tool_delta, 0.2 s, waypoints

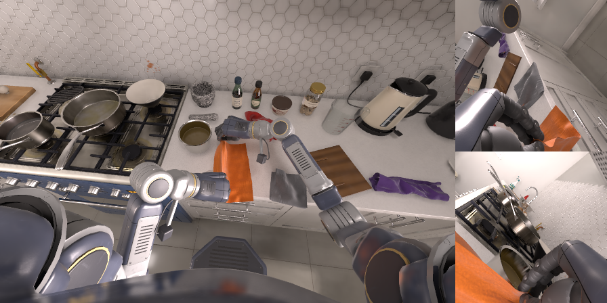R -23 536 408, -44 84 31, -86 -50 11, 0, tips 15 41 123, 23 53 125, 6 52 124, -10 43 56, -22 41 51. L -29 520 180, 5 94 34, -99 2 10, 0, tips 17 -41 123, 23 -53 125, 8 -47 125, -10 -43 56, -22 -42 51. Base. Head 6 57. Camera 1095, 0 84 54, 100 0 0

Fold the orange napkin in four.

R504492502497501499500t502517493i498490496m499493497r500500500l500500500 L507489505495500503500t501481492i498509496m497509495r500500500l500500500 B500500500
